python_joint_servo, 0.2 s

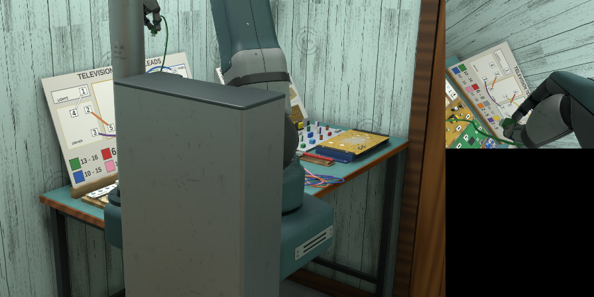R joints -62 19 78 40 -37, 369 557 506, 42 0 -91, -1 100 0, 2, tips 16 35 125, 16 59 125, 7 45 62. Torso joints 695. Base. Camera -723 -566 698, 73 61 -31, 64 -77 0
arm.servo_j([-1.076, 0.333, 1.356, 0.695, -0.648])
arm.gripper.move(0.002)
arm.move_thumb(0.016, 0.035, 0.125)
arm.move_index(0.016, 0.059, 0.125)
arm.move_middle(0.007, 0.045, 0.062)
torso.move(0.695)
base.move(0.000, 0.000, 0.000)

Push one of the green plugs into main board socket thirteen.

arm.gripper.move(0.000)
arm.move_thumb(0.017, 0.043, 0.122)
arm.move_index(0.016, 0.051, 0.123)
base.move(0.051, 0.000, 0.003)
